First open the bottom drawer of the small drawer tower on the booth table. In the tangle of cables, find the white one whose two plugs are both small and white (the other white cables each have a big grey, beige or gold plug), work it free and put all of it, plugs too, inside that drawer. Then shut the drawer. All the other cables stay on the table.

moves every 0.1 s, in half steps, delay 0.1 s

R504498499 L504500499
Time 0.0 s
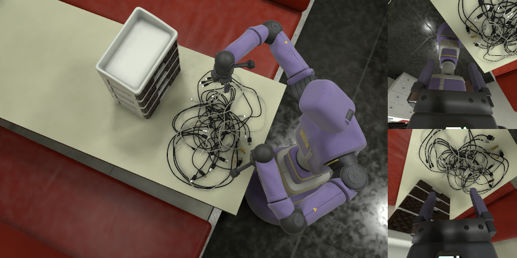C574 R509900409500600500535500406068e551868443 L537903332500600500465500594068e560865281

R503504497e495508497 L504504499e494514502
R503518497e492530496 L503518497e491536502
R503536497e490548498 L502536499e490558503
R503544497e490556498 L502546499e488570504
R503546500e492558496 L503546500e490568503
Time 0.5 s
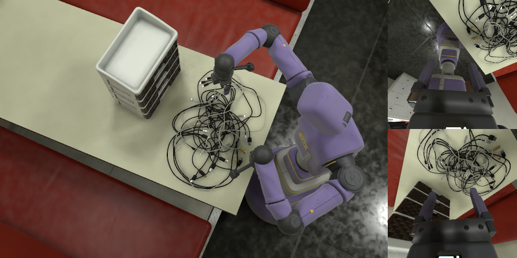C574 R508906409501600500535500406068e550875442 L537909332500600500465500594068e559872281

R504540499e492554496 L504540499e490560503
R504526499e492538499 L504528499e494546505
R504510499e493518498 Le495526504
hold
L504500499
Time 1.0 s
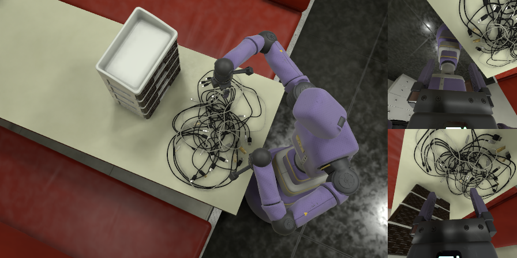C574 R509914409500600500535500406068e549887442 L537917332500600500465500594068e557886282

hold
hold
R488514502505476496497
R475530504511452494493
R471536505511444494500
R469536507511444494497
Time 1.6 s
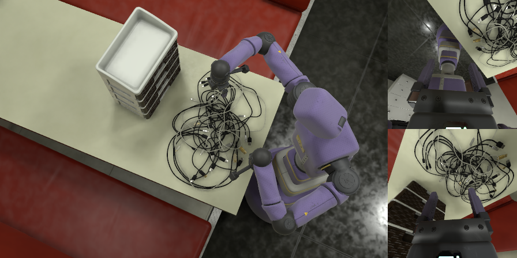C574 R506918410503600504551502414061e547887441 L537917332500600500465500594068e557886282

R469536507512444493500
R471536505512444493497
R469534507512444496500
R469534507513444497496
R468534508516444497500
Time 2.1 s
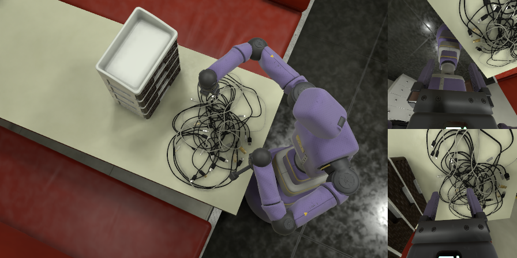C574 R496928412505599516588503452055e540889436 L537917332500600500465500594068e557886282

R467536506517446499500
R465536508518446501500
R465534508521446504500
R465534508523448507500e483506483
R462534507525450508497e487508484
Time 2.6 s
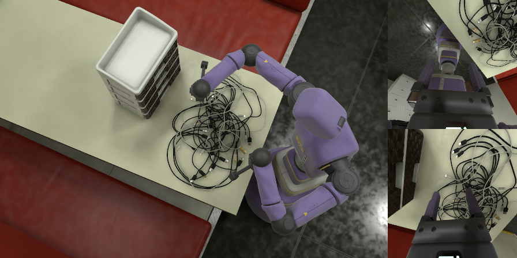C574 R486938414494595532600505503051e535891431 L537917332500600500465500594068e557886282

R461534506524450511497e490512488
R461534506526450513497e491512489
R461532506527450514500
R460532504527450517500
R460534504528450519500
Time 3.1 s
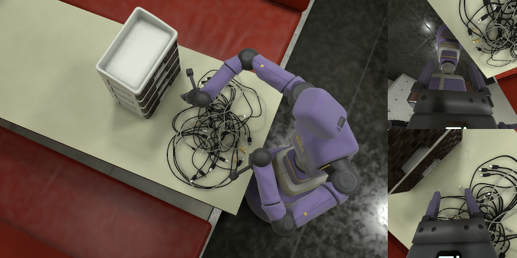C574 R475948417467583545586507550048e533894429 L537917332500600500465500594068e557886282

R460532504528450519500
R460532501528450519500
R464530500527454517500
R480518498516472510500
R496504498505490503500
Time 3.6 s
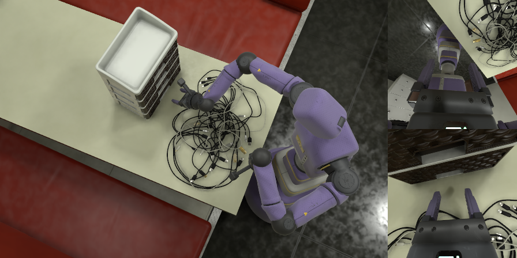C574 R463958418435564542555501584048e533900427 L537917332500600500465500594068e557886282

hold
hold
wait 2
R504494499
R506494498
hold
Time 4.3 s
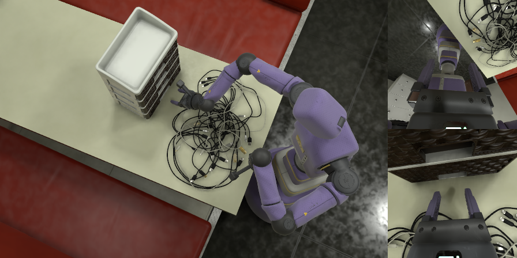C574 R462959418433562540551500586048e533900427 L537917332500600500465500594068e557886282

hold
hold
R486518508503500507500
R469536519507500515500
R464540522508500517500
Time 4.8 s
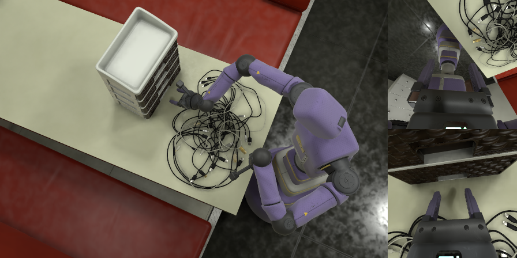C574 R459962419430559541551500586048e532901426 L537917332500600500465500594068e557886282

R465536520508500514500
R471522515506498511500
R480508514
R483502511
R485500510500500500520
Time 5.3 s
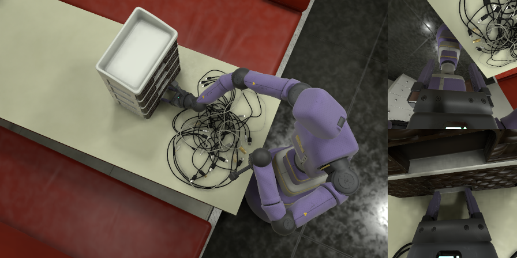C574 R450969425425550544550500586048e529910417 L537917332500600500465500594068e557886282

R494498505
hold
R504496499
hold
hold
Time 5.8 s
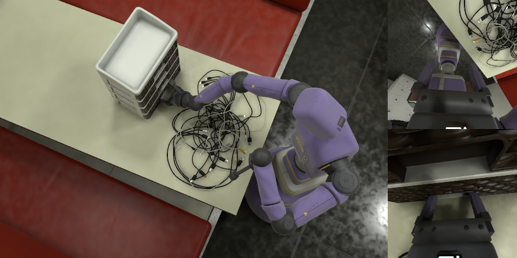C574 R448970426425550544551500586064e528911414 L538917332500600500465500594068e557886282

hold
hold
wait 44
R523496487
R542496476
R550496473499500498500
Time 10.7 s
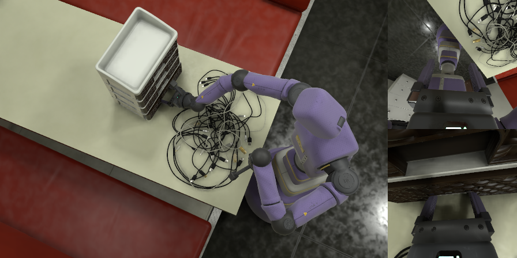C574 R451970424425550544551500586064e529911415 L537917332500600500465500594068e557886282

R551496471496500495500
R553498470494500492500
R551498471494498492500
R551498471494498489500e503486513
R551498471494500489500
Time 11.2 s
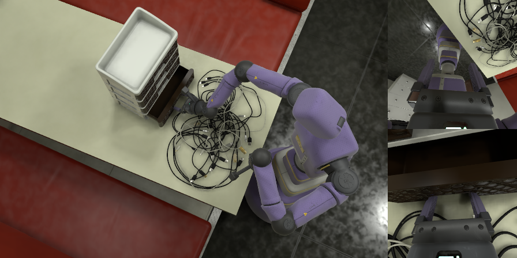C574 R464969416428555543551500586064e532907423 L537917332500600500465500594068e557886282

R551498471492500491500
R550498473494498492500
R533498484495498494500
hold
hold
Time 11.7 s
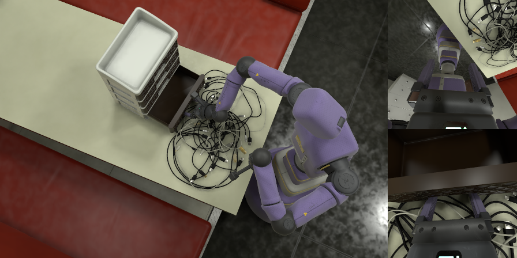C574 R475969410431561540551500586064e533905426 L537917332500600500465500594068e557886282

R504498499499500498500
hold
hold
R504498499499500498490
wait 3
R505494496
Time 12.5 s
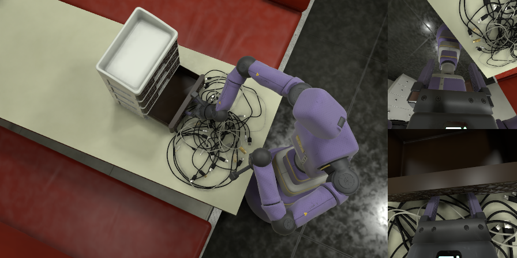C574 R475969410432561540551500586054e534905426 L537917332500600500465500594068e557886282

R517478489496500495500
R530460483494500489500
R536440481491498482500
R538428480487496474494
R550452475487492472500
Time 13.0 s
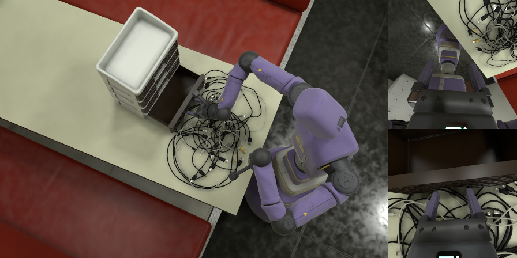C574 R480961407437569536550500587054e536900431 L537917332500600500465500594068e557886282

R563486470489486470487
R572504468491484469500
R575512465492482468493
R576514464492480468500
R578514466489480468493
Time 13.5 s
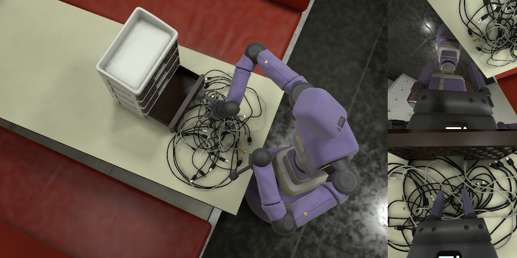C574 R497957399455587522538497592034e541896436 L537917332500600500465500594068e557886282

R579514467489482468500
R578512466491480469493
R579512464491480469500
R580514466491480466493
R580512466491480466500
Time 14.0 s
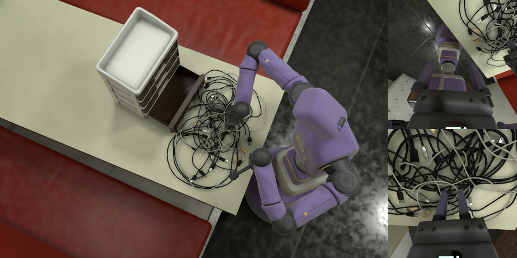C574 R517960390480598507519497598020e542896437 L537917332500600500465500594068e557886282

R575510468492482471500e487500490
R546506481495490481500
R518502493
hold
hold
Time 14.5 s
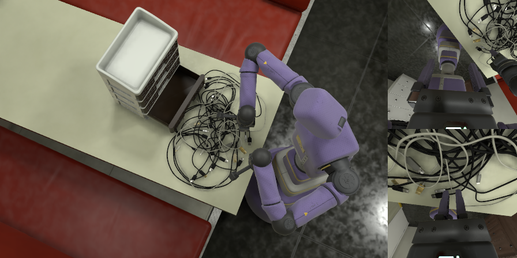C574 R531963384500600500507500600013e541896436 L537917332500600500465500594068e557886282

hold
R503498497
R503504495500494500500
R502514490500482500500
R501520489500482500500
R502522490498490501500
